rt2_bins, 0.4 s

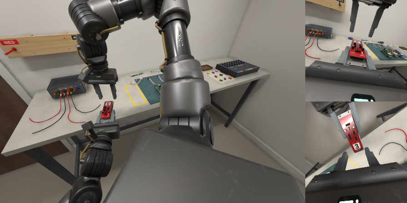R 416 -389 176, 0 1 -100, 93 37 1, 52. L 394 -339 122, 50 -87 0, -87 -50 0, 39. Camera 81 -78 485, 28 -72 -64, -93 -36 0

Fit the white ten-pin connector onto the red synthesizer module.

0 144 74 124 133 130 43 135 128 128 128 128 128 128 187
